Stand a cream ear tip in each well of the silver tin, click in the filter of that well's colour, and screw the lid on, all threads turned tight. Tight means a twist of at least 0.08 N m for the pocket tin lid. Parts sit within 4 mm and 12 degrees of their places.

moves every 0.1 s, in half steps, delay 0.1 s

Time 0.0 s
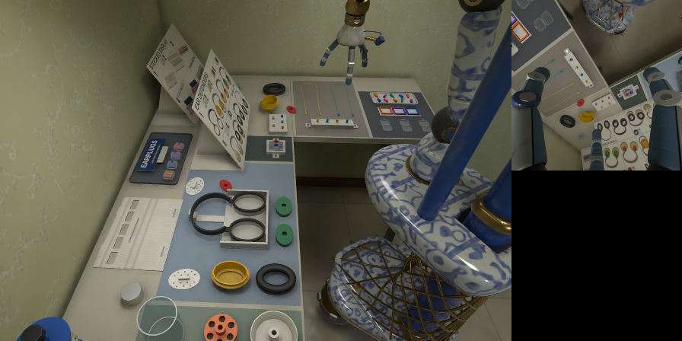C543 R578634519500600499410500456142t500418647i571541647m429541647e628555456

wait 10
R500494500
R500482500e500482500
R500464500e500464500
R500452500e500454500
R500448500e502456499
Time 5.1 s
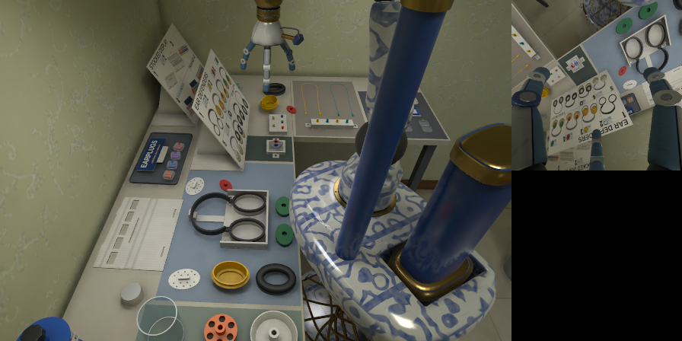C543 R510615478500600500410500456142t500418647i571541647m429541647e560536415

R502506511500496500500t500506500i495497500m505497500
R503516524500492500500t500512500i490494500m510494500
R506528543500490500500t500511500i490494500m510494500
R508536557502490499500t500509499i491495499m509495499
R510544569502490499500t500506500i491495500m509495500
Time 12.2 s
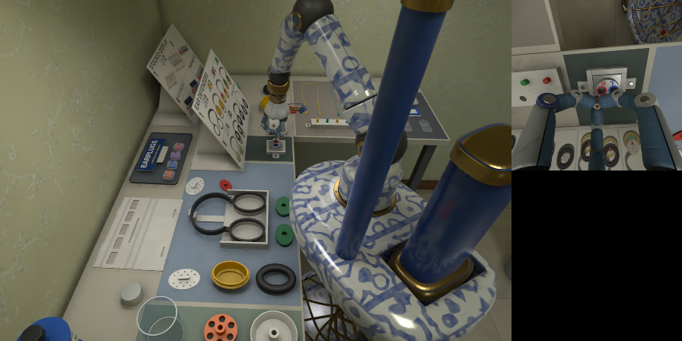C543 R523695509501600500439501421007t500489633i510506633m490506633e536568461

hold
hold
R500500500
R500502500
R498508501
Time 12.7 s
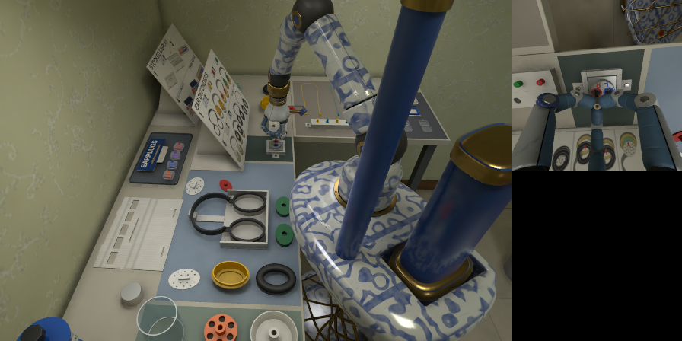C543 R523696508501600500439500421007t500489633i510506633m490506633e535568460

R498516504501500502500
R498522501
R500524500
R500520500
R500516500t500502499i496498497m503497497
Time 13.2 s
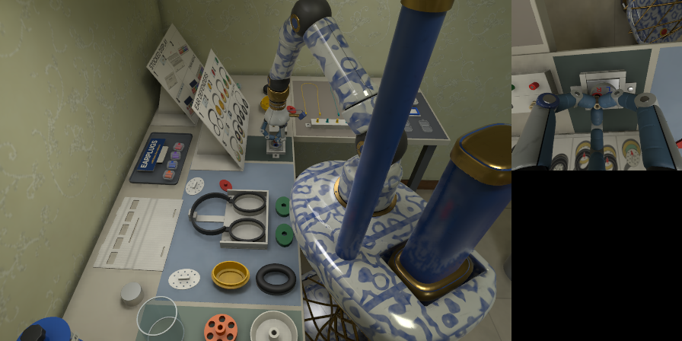C543 R522701508501600500439500421007t500489633i510506633m490506633e535570462

Rt500501500i499499499m501499499
Rt500499500i501500500m499500500
Rt500498500i501501500m499501500
Rt500498500i502501500m498502500
Rt500497500i503502500m498502500
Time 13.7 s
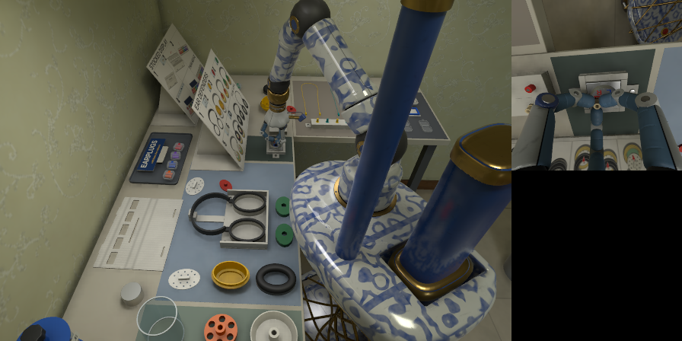C543 R522702508500600500439501421009t500488633i511506633m489506633e535572463

Rt500495500i505503500m495503500
Ri503502500m496502500
hold
Rm499500500
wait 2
R500488500
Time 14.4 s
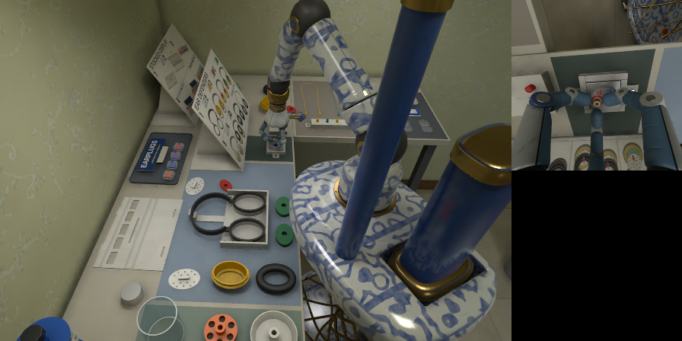C543 R522702508500600500439500421019t500482633i515509633m484509633e535572463

R501476504
R500474521500496500500e502494496
R497478545500490500500e502508509
R495486573500488500500e505526524
R497490593500490500500e509544537
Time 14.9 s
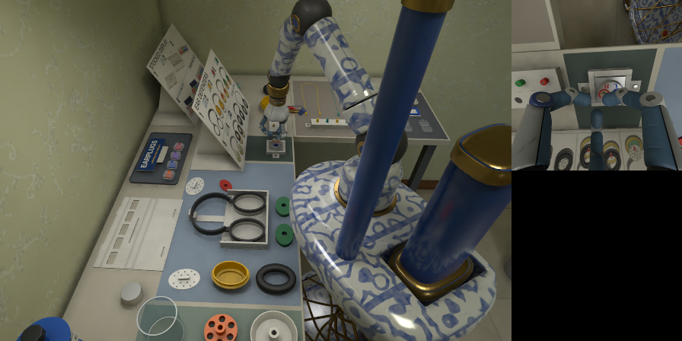C543 R522698511500600500441500420019t500482633i515509633m484509633e535571463

R497498591500490500500e507550539
R497506575500490500500
R496510554501492502500
R498512534501494502500
R500508516
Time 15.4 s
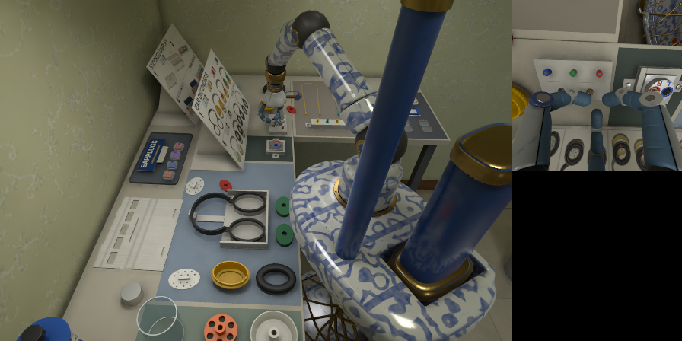C543 R521698533500600499449499414019t500482633i515509633m484509633e537583472

hold
hold
hold
R500508500502500499500
R500518500
